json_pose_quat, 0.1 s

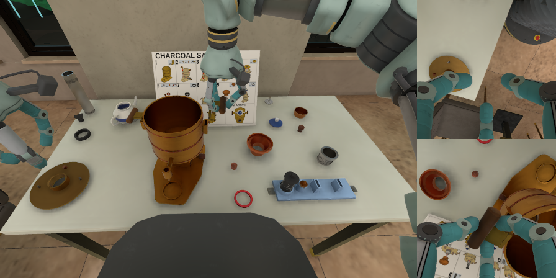R 505 -40 269, 0 -3 -100, 12 99 -3, 23, tips 0 -19 145, 17 11 146, -17 11 146. L 315 310 308, 0 0 -100, -64 -76 0, 42, tips 0 29 146, 25 -14 146, -25 -15 146. Base. Camera 104 1 569, 67 -1 -74, -2 -100 0
{"right": {"position": [0.505, -0.040, 0.269], "rotation": [0.001, -0.060, -0.998, 0.016], "gripper": 0.023, "thumb": [0.000, -0.019, 0.145], "index": [0.017, 0.011, 0.146], "middle": [-0.017, 0.011, 0.146]}, "left": {"position": [0.315, 0.310, 0.308], "rotation": [0.001, 0.939, -0.343, 0.002], "gripper": 0.042, "thumb": [0.000, 0.029, 0.146], "index": [0.025, -0.014, 0.146], "middle": [-0.025, -0.015, 0.146]}, "base": [0.000, 0.000, 0.000]}

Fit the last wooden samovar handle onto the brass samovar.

{"right": {"position": [0.507, -0.037, 0.260], "rotation": [0.000, -0.060, -0.998, 0.015], "gripper": 0.008, "thumb": [0.001, -0.007, 0.140], "index": [-0.002, 0.003, 0.136], "middle": [0.004, 0.002, 0.135]}, "left": {"gripper": 0.041}}
